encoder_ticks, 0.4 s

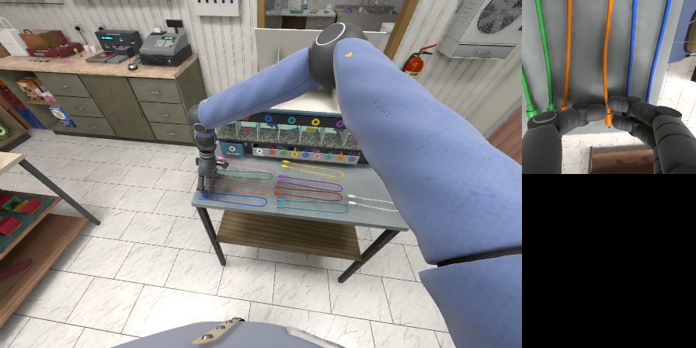R joints 100 -11 -121 82 -51 20 8, 670 317 10, -11 11 -99, -99 2 12, 4, tips 0 -15 158, 15 7 160, -15 15 160. Torso joints 741. Base. Camera 137 10 706, 68 9 -73, 13 -99 0
3188,1917,666,2980,1468,2275,2143,4,0,-15,158,15,7,160,-15,15,160,741,0,0,2048

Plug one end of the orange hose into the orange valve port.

3221,1928,683,3022,1454,2245,2164,0,0,-12,157,15,4,159,-15,12,159,741,0,0,2048
